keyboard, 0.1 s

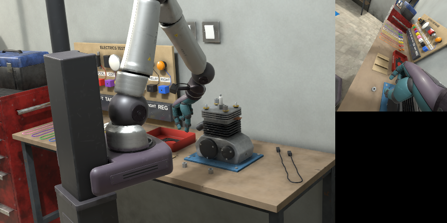R 18 498 1612, 0 100 0, -57 0 82, 16, tips 15 25 124, 15 69 125, 7 43 74, -10 40 66, -21 39 60. Base. Camera 1451, -2 26 97, 100 7 0

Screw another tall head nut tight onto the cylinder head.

> f24 s1 x1
